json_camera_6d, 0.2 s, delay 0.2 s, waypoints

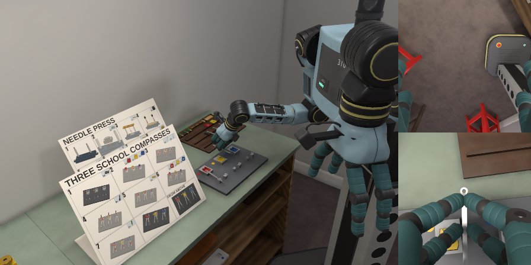R 84 50 1366, -30 57 76, 73 -37 57, 0, tips 19 -7 130, 19 6 130, -19 9 132, -19 -9 131. L 224 94 503, 5 86 51, -17 -49 85, 112, tips 19 66 131, 19 -66 131, -19 -66 131, -19 66 131. Base. Camera 814, -5 -86 -51
{"right": {"position": [0.084, 0.050, 1.366], "rotation": [-0.610, -0.730, 0.309, 0.735, -0.374, 0.566], "gripper": 0.000, "thumb": [0.019, -0.007, 0.130], "index": [0.019, 0.006, 0.130], "middle": [-0.019, 0.009, 0.132], "ring": [-0.019, -0.009, 0.131]}, "left": {"position": [0.224, 0.094, 0.503], "rotation": [-0.985, 0.127, -0.119, -0.167, -0.493, 0.854], "gripper": 0.112, "thumb": [0.019, 0.066, 0.131], "index": [0.019, -0.066, 0.131], "middle": [-0.019, -0.066, 0.131], "ring": [-0.019, 0.066, 0.131]}, "base": [0.000, 0.000, 0.000]}

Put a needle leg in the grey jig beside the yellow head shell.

{"right": {"position": [0.107, 0.098, 1.318], "rotation": [-0.574, -0.748, 0.333, 0.770, -0.355, 0.531], "gripper": 0.000, "thumb": [0.019, -0.005, 0.130], "index": [0.019, 0.003, 0.129], "middle": [-0.019, 0.004, 0.129], "ring": [-0.019, -0.004, 0.129]}, "left": {"position": [0.224, 0.094, 0.503], "rotation": [-0.985, 0.126, -0.121, -0.168, -0.494, 0.853], "gripper": 0.112, "thumb": [0.019, 0.066, 0.131], "index": [0.019, -0.066, 0.131], "middle": [-0.019, -0.066, 0.131], "ring": [-0.019, 0.066, 0.131]}, "base": [0.000, 0.000, 0.001]}
